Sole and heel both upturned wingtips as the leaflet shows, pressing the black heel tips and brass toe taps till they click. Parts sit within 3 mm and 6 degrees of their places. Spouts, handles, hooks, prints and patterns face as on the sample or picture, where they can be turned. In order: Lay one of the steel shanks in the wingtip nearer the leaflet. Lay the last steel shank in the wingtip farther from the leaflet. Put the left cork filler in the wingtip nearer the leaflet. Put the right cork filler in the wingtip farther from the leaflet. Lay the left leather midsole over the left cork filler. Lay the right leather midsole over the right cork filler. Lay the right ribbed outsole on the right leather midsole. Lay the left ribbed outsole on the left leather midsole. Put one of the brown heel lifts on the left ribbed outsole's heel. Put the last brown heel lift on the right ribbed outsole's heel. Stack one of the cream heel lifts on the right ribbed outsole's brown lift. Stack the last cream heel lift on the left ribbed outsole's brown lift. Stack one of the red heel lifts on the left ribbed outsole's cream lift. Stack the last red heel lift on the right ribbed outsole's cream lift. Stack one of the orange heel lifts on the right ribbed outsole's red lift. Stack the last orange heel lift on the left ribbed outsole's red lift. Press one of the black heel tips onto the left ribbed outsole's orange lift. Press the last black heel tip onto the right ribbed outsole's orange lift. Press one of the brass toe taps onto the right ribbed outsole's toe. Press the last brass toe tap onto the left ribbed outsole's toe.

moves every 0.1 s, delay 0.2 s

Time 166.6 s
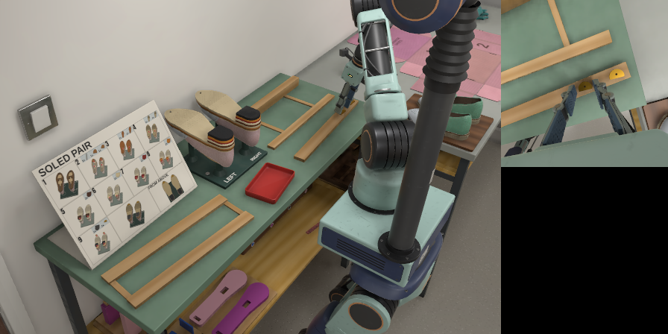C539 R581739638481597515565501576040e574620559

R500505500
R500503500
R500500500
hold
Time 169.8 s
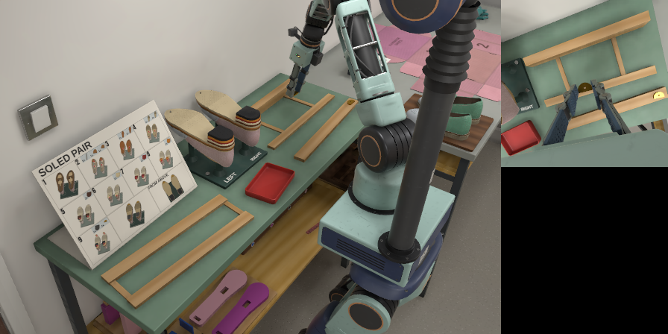C539 R534715626481597515563501578033e552603540

R445478487500499501500
R446479487
R444481486500499501500
R442485486
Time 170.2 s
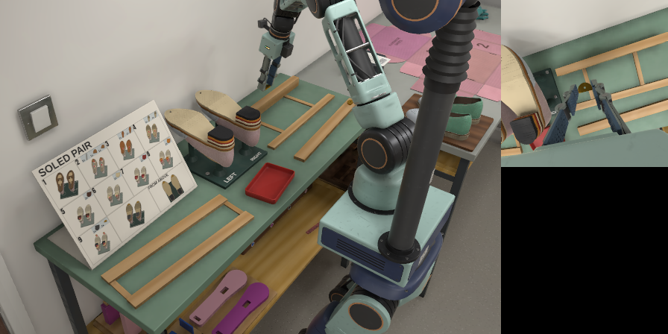C539 R510705620481597515562500579033e543601532

R443489486500499500500
R445494487
R445498487500499501500
R454503489
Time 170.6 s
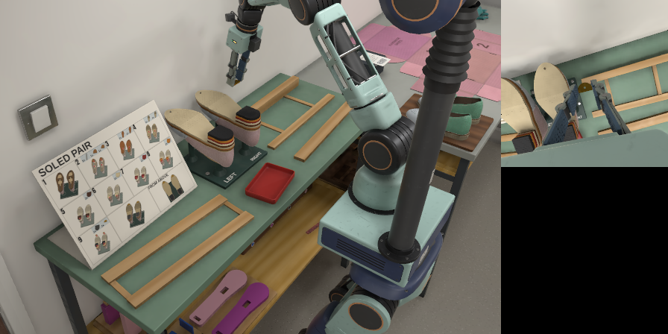C539 R489699614481597515561500579033e534604527

R463505491
R476506494
R488506497
R496504499
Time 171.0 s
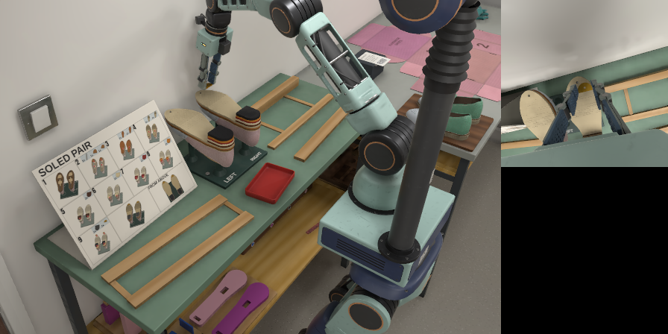C539 R465699608481597514560500580033e525610527

hold
hold
hold
R500503500500499500500
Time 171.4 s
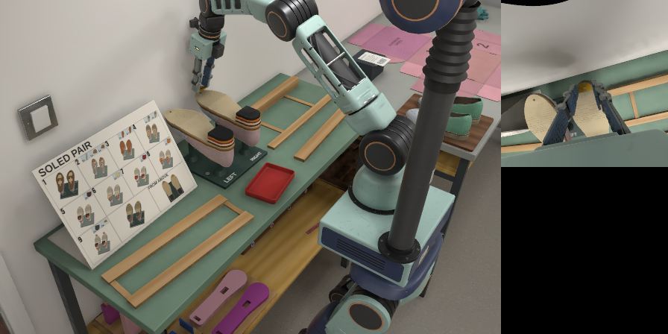C539 R462700607480597514560500580033e523612527

R500506500
R500508500
R499508500
R499507500
R500506500500500500490
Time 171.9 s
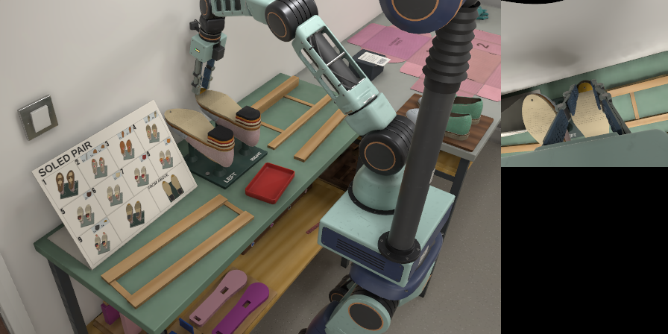C539 R462702607480597514560500580033e523612527

R501511500499500499500
R501515500
R501520500498500498500e493510503
R501524500
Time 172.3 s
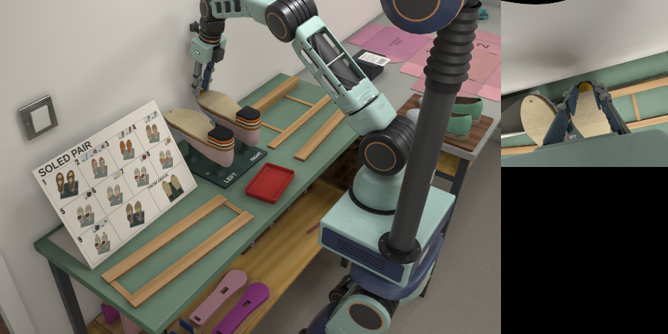C539 R462704607480597514560500580033e523613528

R501526500
R501528500497500498500
hold
R501529500
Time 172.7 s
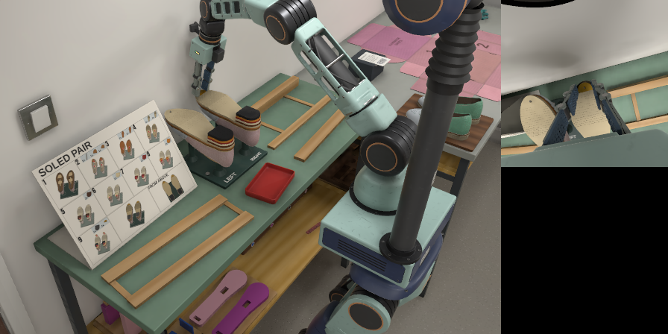C539 R462704607480597515560500580033e522614528

R501528500498500498500
hold
hold
R501524500
R501520500
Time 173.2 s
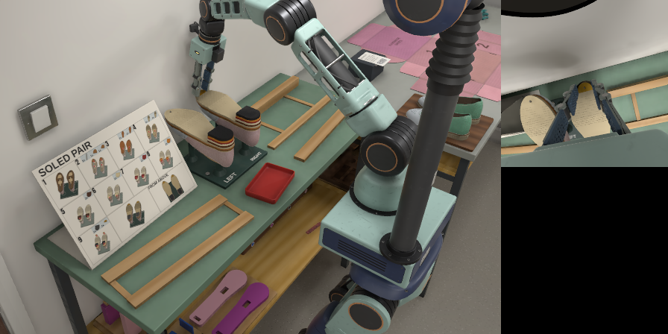C539 R462704607480597514560500580033e522615528

R501513500499500499500
R501507500500500500500
R501502500
R501499500500500500500
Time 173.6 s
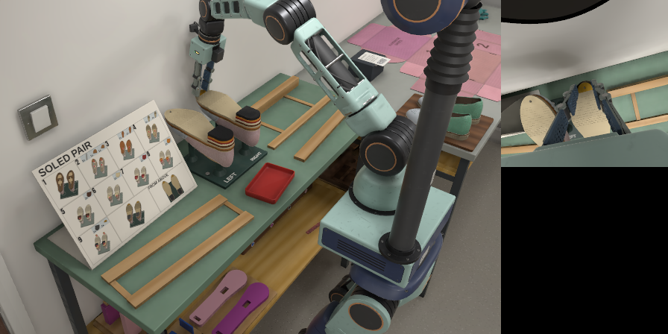C539 R462704607480597514560500580033e522614528

R501498500
hold
hold
R501498500500500500510
R501498500500500500509
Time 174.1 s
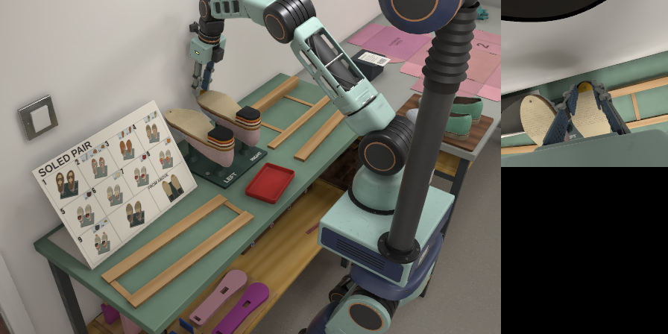C539 R462704607480597514560500580033e522613527

hold
hold
R500498500
R501493501
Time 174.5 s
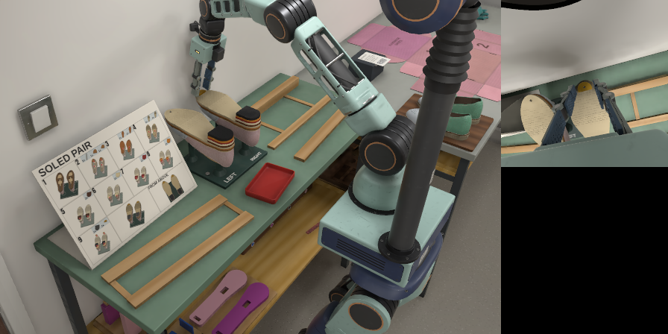C539 R462703607480597514560500580042e523613527

R507490503
R518491506
R532495511
R544497516
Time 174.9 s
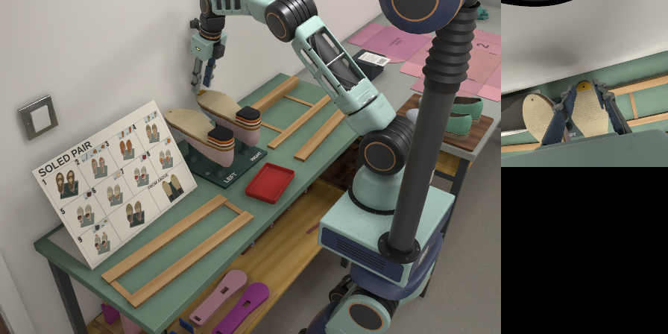C539 R463701608480597514560500580042e524612527

R551501518
R554503519500501500500
R556505520
R557508520500501500500e519496511
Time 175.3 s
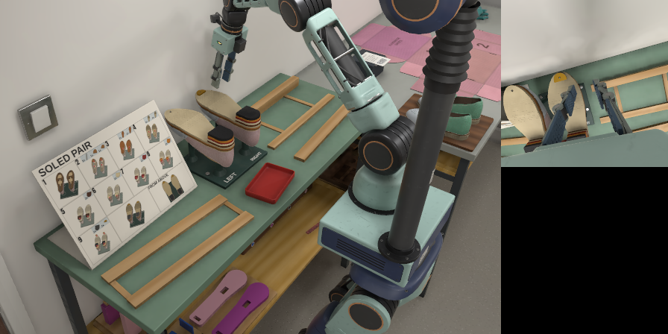C539 R480699614480597514560501580042e532607529

R555512519e516499512
R554515519500501499500e517501515
R554517519
R553517518500501500500
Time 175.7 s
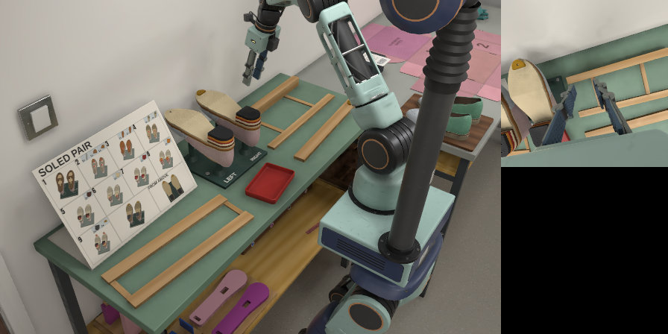C539 R505703623480597514560501580042e541604534

R555517519500501500500
R553517519500501499500
R554518519500501499500
R554517519500501500500
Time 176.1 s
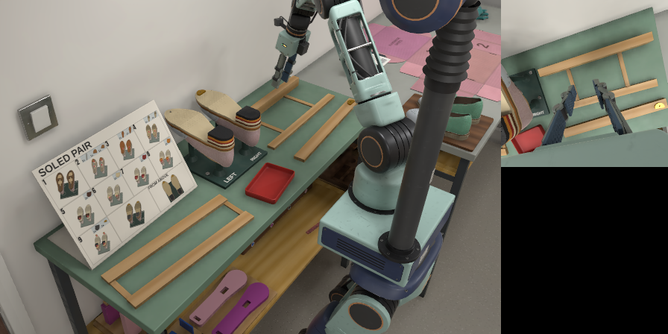C539 R526709630480597514561501579042e550606542

R555517518500501500500
R555517519
R555518519501501500500
R553517519501502500500e523521519
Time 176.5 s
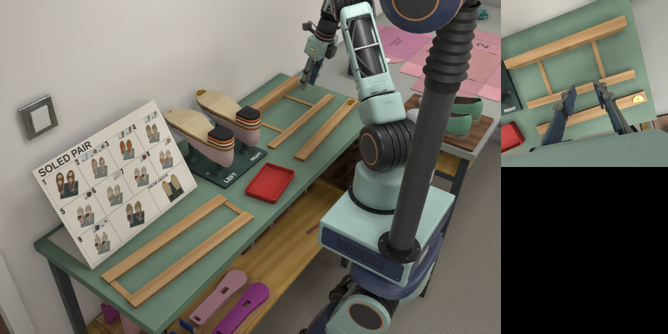C539 R549717639480597514562501578042e560612551

R553518518
R551520518
R545523515
R533524511
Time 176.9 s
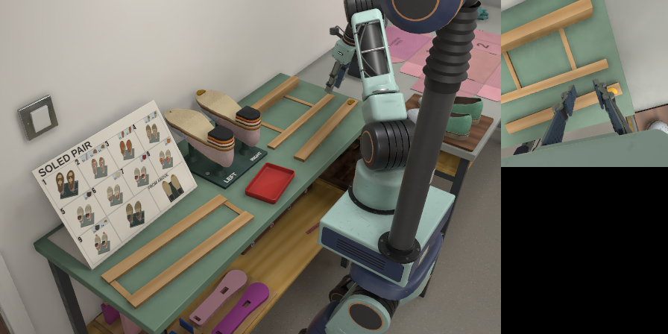C539 R573724647480597515564501577042e571621560

R520521507
R509516504
R502510501
R500503500
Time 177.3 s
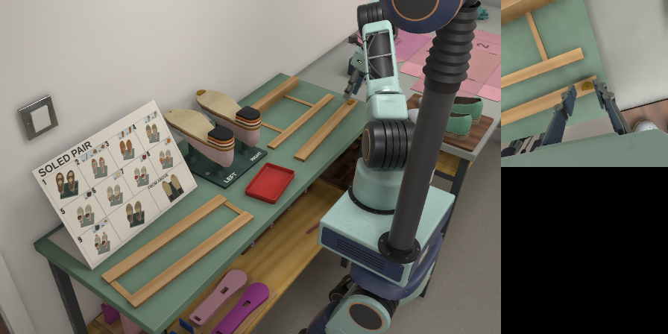C539 R590734653480597515564501577042e581633566

hold
hold
hold
R500501500
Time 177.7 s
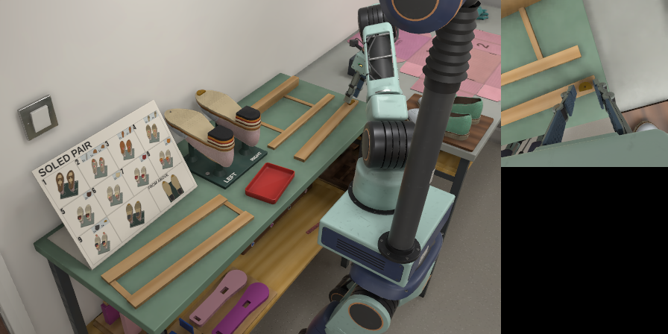C539 R591738654481597515564501577042e582634567

R500504501
R500506501
R500506500
R500505500
R500505500
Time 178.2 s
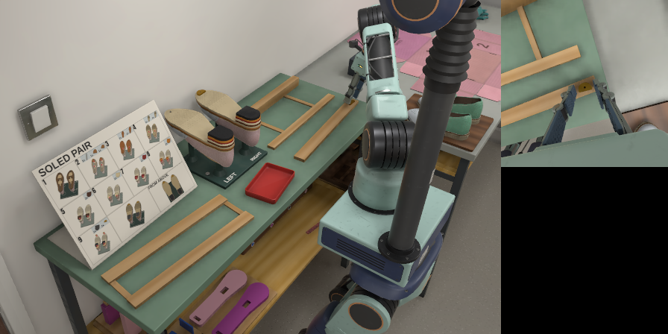C539 R591739654481597515564501577042e582635567

R500505500
hold
R500500500500500500497
hold
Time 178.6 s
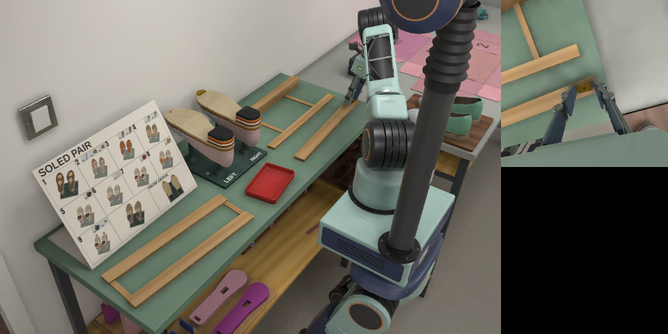C539 R591741654481597515564500577042e582636568

R500500500500500500490
R500500500500500500505
R500500500500500500507
hold
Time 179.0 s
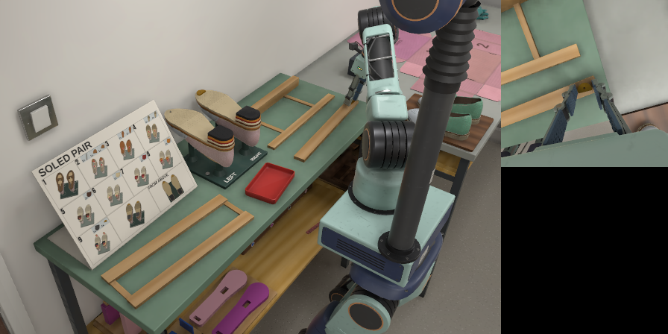C539 R591741654481597515564501577033e582636568

hold
R499501500
R499502500499500500487
hold
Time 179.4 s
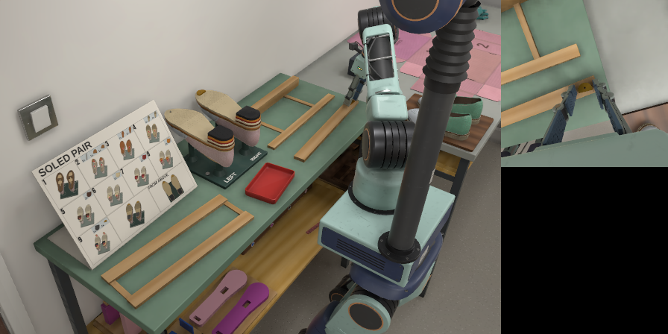C539 R591741654481597515564501577040e582636568

hold
R500502500500500500500
hold
R500502500500500500494
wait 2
R500497500
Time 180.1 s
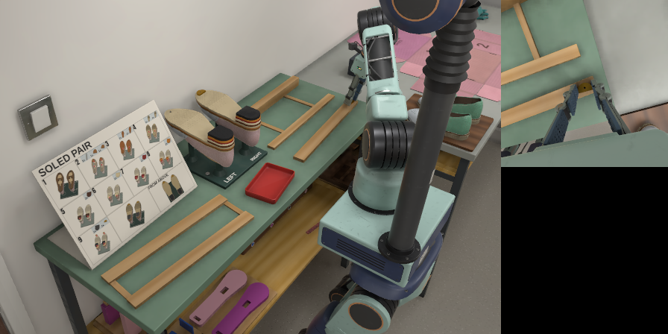C539 R591741654481597515564501577033e582636568

R499492499
R494483497
R487477493
R472477487
R459481481
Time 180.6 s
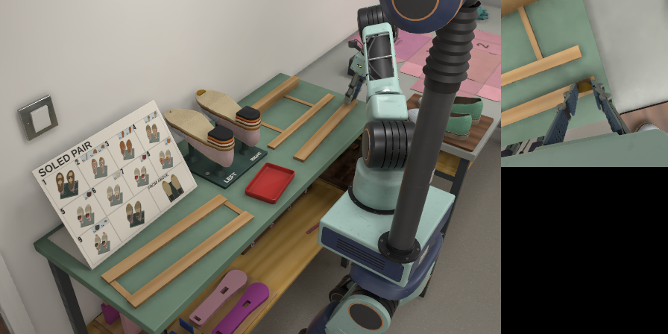C539 R591739654481597515564501577033e581633567

R450482476
R449483475499499500500
R448483475
R447483475499499500500
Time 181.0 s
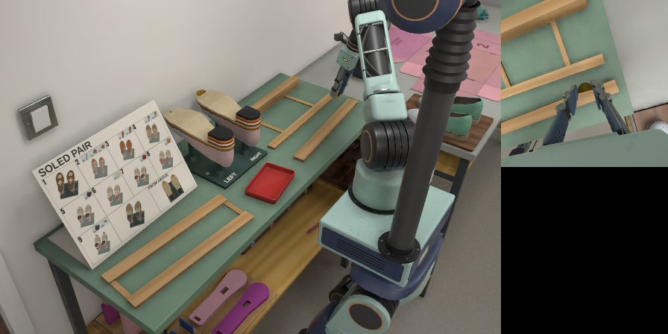C539 R574728646481597516564500577033e571620559

R447483474500499500500
R447483474e474481475
R448483475499499500500e475485476
R447483475e477486476
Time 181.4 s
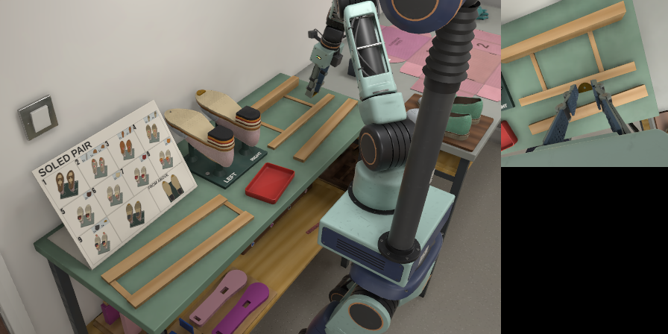C539 R554722636481597515563500578033e560609548

R447483475e480488476
R447483475500499501500e481489476
R447483474
R448483474500499500500
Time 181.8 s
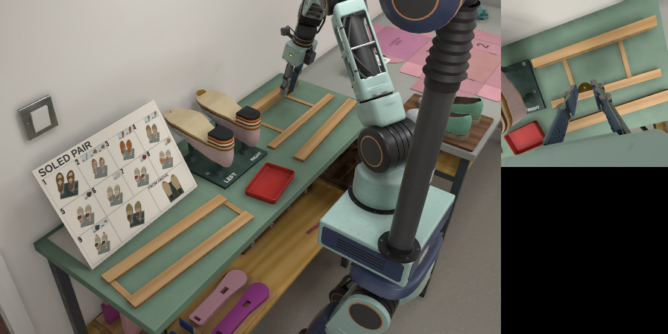C539 R528713623481597515562500578033e550602537

R447483475
R446482475499499500500
R447484474
R447485475500499501500
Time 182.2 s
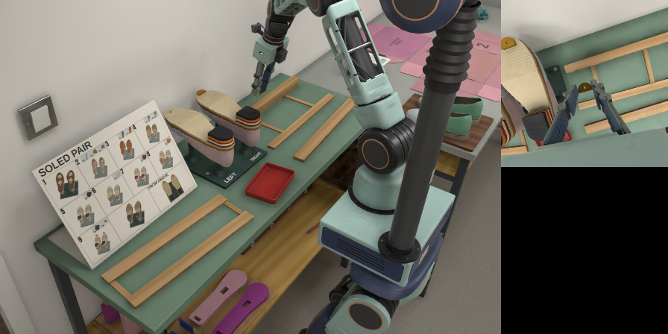C539 R505706612481597515561500579033e542598527

R447487474
R445490474500499501500
R445494473
R446497474
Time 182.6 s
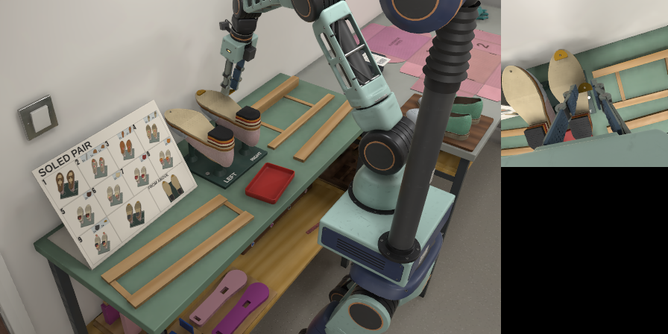C539 R482699600481597514561500579033e535598519

R445498474
R448501475500499500500
R456503478e478516492
R464505482e481514493
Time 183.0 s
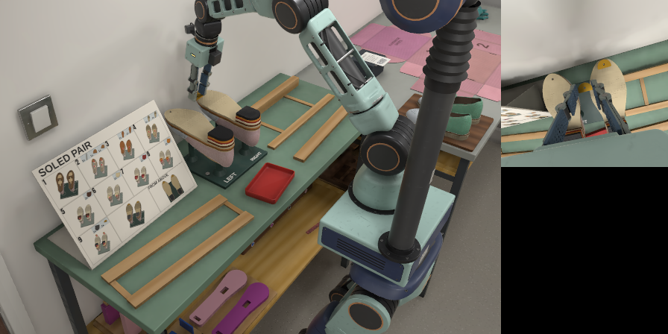C539 R461697590481597514560500580033e525603514

R477506489e488510496
R488507495
R496504498
R499501499500500501500
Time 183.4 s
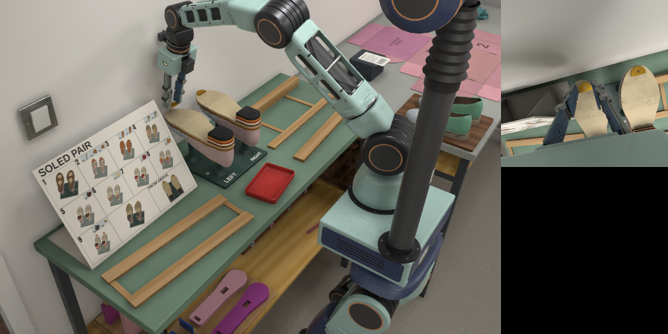C539 R442699580481597514560500580033e517609512

hold
hold
R500503500500501500500
R500506499500503500500
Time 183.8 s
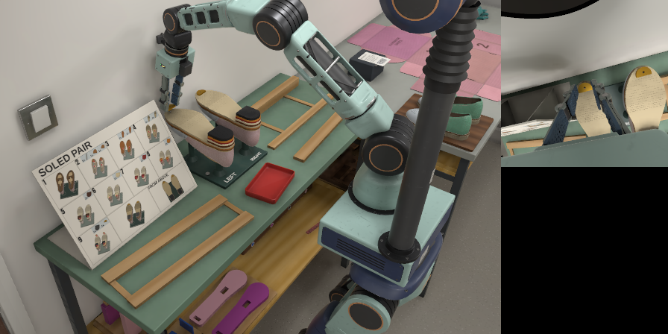C539 R441700580480597514560501580033e516610512

R500508499
R500508500500501500500
R500507500
R500507500500500500490
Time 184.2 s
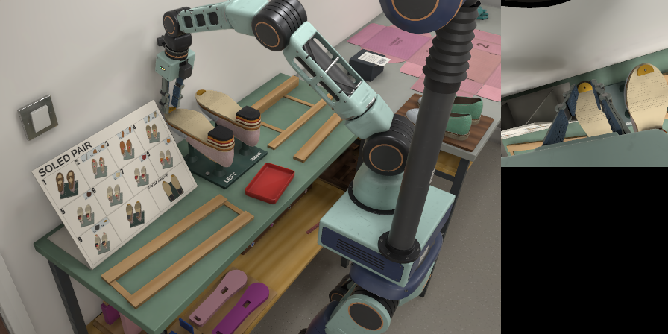C539 R441702580480597515562501579033e516610511

R500510500499500499500
R500514500
R501518500498500498500
R501522500
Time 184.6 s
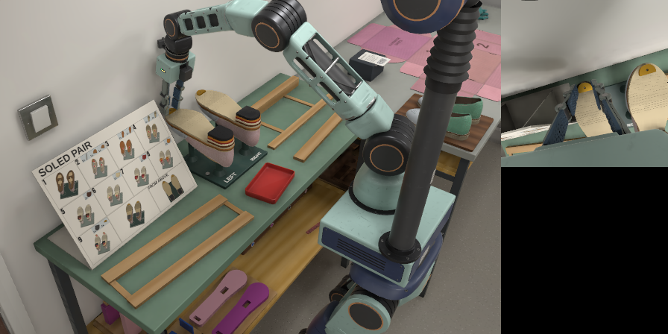C539 R441704580480597515562501578033e515611512

R501525500
R501527499498500497500
R501528500
hold
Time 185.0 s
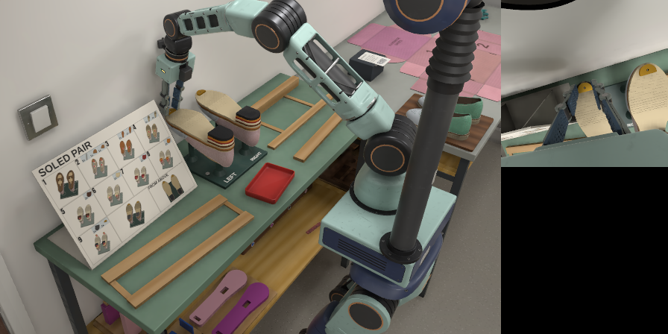C539 R441704580480597515562501578033e515612512

hold
R501524500
R501519500499500499500
R501513500
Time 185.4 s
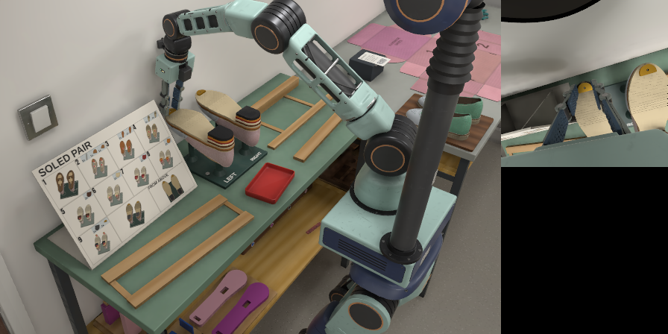C539 R441704580481597514562501578033e514612512

R501507500500500500500
R501502500
R501499500
R501498500
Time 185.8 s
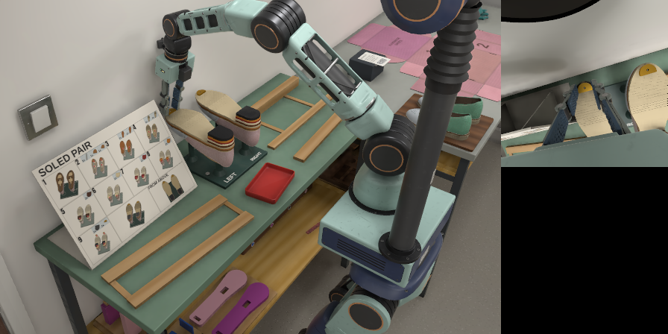C539 R441704580481597515562501578033e515611512

hold
hold
R501499500
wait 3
R500500500
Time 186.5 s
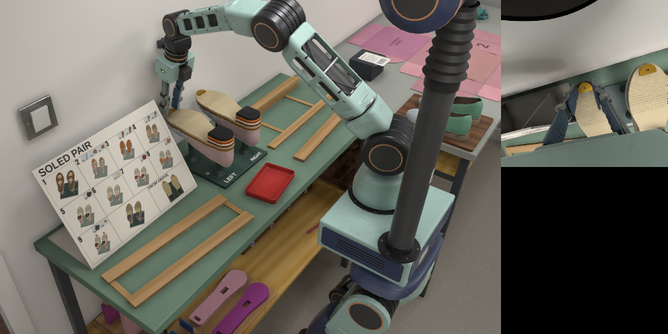C539 R441704580481597515562501578033e515611512

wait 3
R500500500500500500510
R500500500500500500509
hold
hold
R500499500
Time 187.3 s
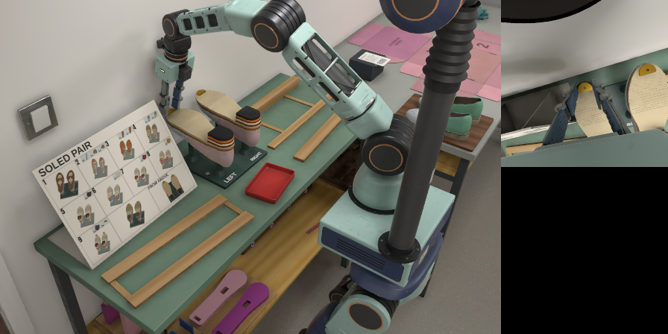C539 R441704580481597515562500578034e515611512

R500495500
R501489500500500500528
R502481499
R503474498
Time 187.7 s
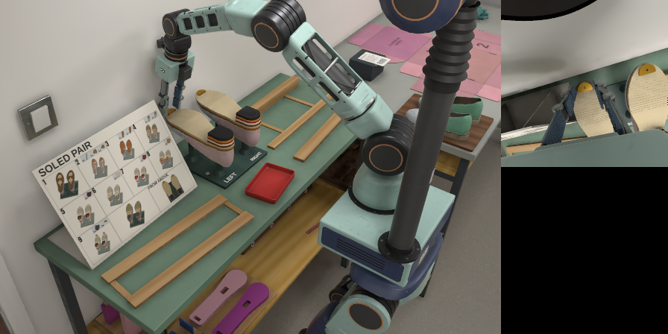C539 R441703580481597514562500578042e516611512

R509468493
R517466487
R524469482
R526473481
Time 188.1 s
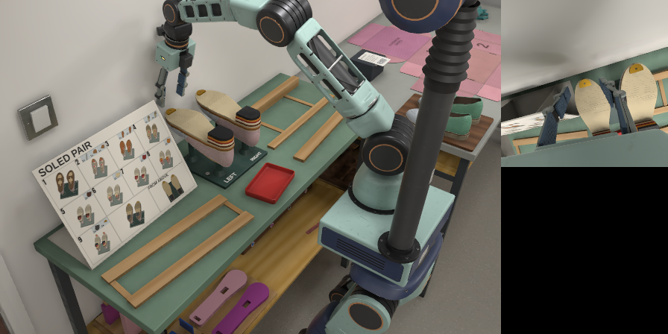C539 R442694579481597515562500578069e519606510

R523478483
R518483486
R512490491
R507494495
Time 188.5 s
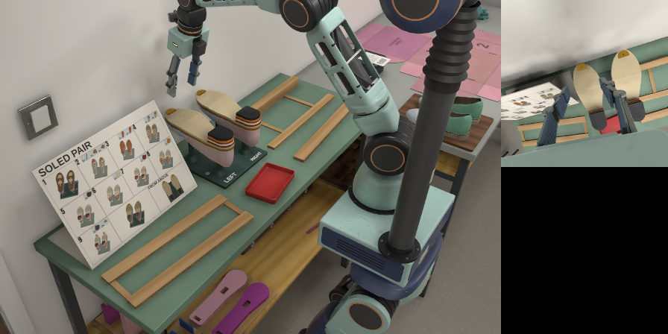C539 R454680571480597515562501578070e531595502

hold
hold
hold
hold
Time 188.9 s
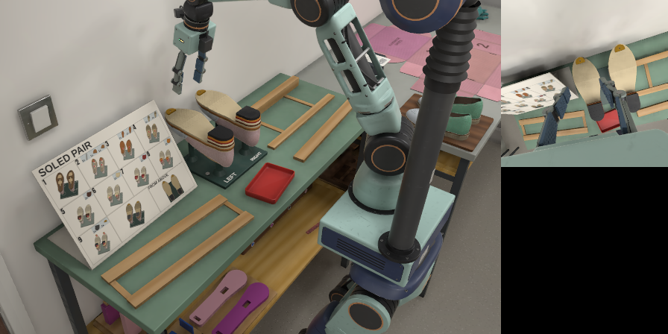C539 R458676568481597515562501578070e535592500

hold
hold
hold
hold
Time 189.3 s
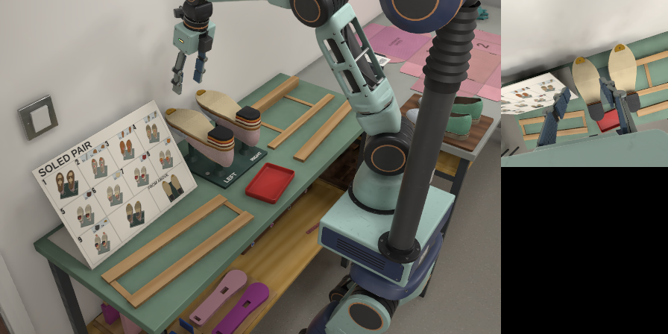C539 R457677568481597514562501578070e534592500

hold
hold
hold
hold
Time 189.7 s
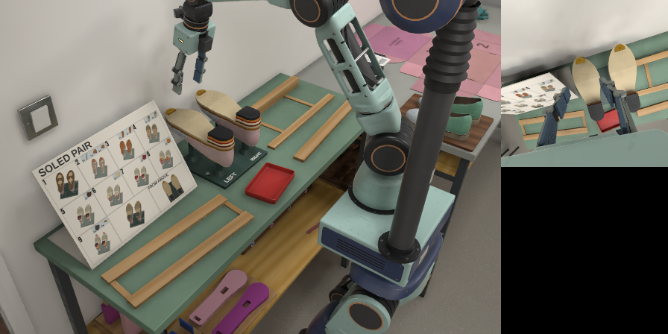C539 R457677568481597514562501578070e534592500

done
